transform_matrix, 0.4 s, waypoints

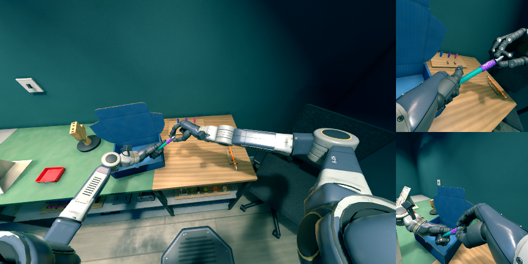R 501 67 1022, -3 74 -68, 85 38 38, 6, tips 15 36 124, 24 58 125, 6 56 125, -10 41 57, -22 41 52. L 481 120 904, -19 -85 -49, -98 18 7, 0, tips 54 -100 78, 23 -46 58, 5 -44 54, -12 -41 50, -28 -39 53. Base. Head -5 48. Camera 112 -7 1484, 67 -6 -74, -9 -100 0
right matrix: -0.532 0.846 -0.027 0.501 0.562 0.377 0.736 0.067 0.633 0.376 -0.676 1.022; gripper: 0.006; thumb: 0.015 0.036 0.124; index: 0.024 0.058 0.125; middle: 0.006 0.056 0.125; ring: -0.010 0.041 0.057; little: -0.022 0.041 0.052
left matrix: -0.028 -0.982 -0.189 0.481 -0.496 0.178 -0.850 0.120 0.868 0.070 -0.492 0.904; gripper: 0.000; thumb: 0.054 -0.100 0.078; index: 0.023 -0.046 0.058; middle: 0.005 -0.044 0.054; ring: -0.012 -0.041 0.050; little: -0.028 -0.039 0.053
base: 0.000 0.000 0.000
head: -0.088 0.837

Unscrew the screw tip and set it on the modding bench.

right matrix: -0.980 0.197 -0.028 0.503 0.112 0.661 0.742 0.067 0.165 0.724 -0.670 1.023; gripper: 0.000; thumb: 0.016 0.044 0.121; index: 0.023 0.052 0.123; middle: 0.006 0.052 0.123; ring: -0.010 0.042 0.056; little: -0.021 0.042 0.051
left matrix: -0.025 -0.981 -0.190 0.481 -0.497 0.177 -0.849 0.120 0.867 0.073 -0.493 0.904; index: 0.023 -0.048 0.055; middle: 0.006 -0.046 0.053; ring: -0.012 -0.043 0.046; little: -0.028 -0.039 0.049
head: -0.087 0.836
